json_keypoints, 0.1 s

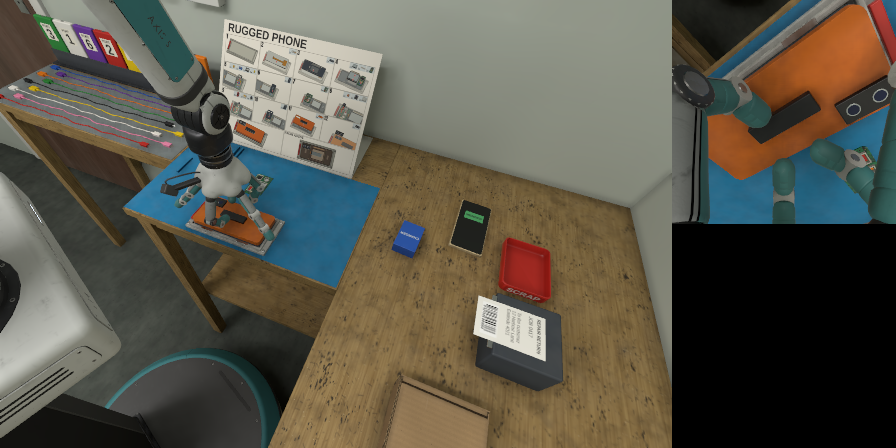R 432 113 47, 0 0 -100, 92 38 0, 40, tips 0 -28 133, 111 -36 131, 16 23 133, -16 23 133, -111 -36 131. Base. Camera 235 -355 604, 47 40 -79, 69 -72 4
{"arm": {"points": [431.7, 113.6, 166.5, 404.2, 102.0, 46.5, 459.7, 124.9, 46.6], "thumb": [0.0, -28.2, 132.9], "index": [111.2, -36.3, 130.7], "middle": [16.5, 22.6, 132.5], "ring": [-16.5, 22.6, 132.5], "little": [-111.2, -36.3, 130.7]}, "base": [0.0, 0.0, 0.000]}

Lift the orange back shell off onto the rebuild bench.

{"arm": {"points": [430.7, 114.0, 154.7, 404.4, 103.2, 34.7, 457.3, 124.4, 34.7], "thumb": [0.0, -26.2, 132.9], "index": [112.8, -37.3, 129.2], "middle": [15.5, 21.6, 132.6], "ring": [-15.5, 21.6, 132.5], "little": [-112.8, -37.3, 129.2]}, "base": [0.0, 0.1, 0.000]}
